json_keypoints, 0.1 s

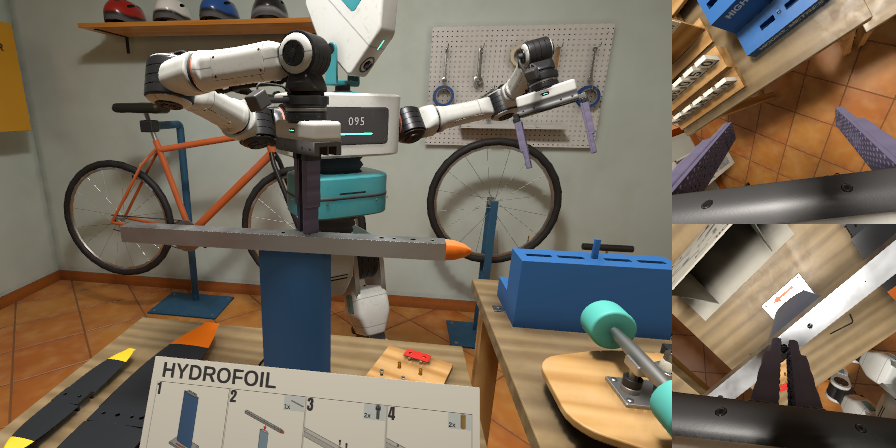R 507 -293 404, 0 0 -100, -100 -9 0, 8. L 458 393 480, 34 8 -94, -80 -50 -33, 128. Base. Camera 1102 -547 588, -86 44 -27, 46 89 1
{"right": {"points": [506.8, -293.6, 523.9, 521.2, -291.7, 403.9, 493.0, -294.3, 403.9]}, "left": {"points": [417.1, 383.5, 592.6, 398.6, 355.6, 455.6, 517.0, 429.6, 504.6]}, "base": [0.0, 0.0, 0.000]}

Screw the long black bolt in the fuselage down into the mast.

{"right": {"points": [506.5, -294.6, 523.9, 525.7, -302.8, 403.8, 486.4, -284.7, 404.1]}, "left": {"points": [416.8, 383.2, 592.8, 398.4, 355.3, 455.9, 516.8, 429.4, 504.8]}, "base": [0.1, 0.0, 0.000]}
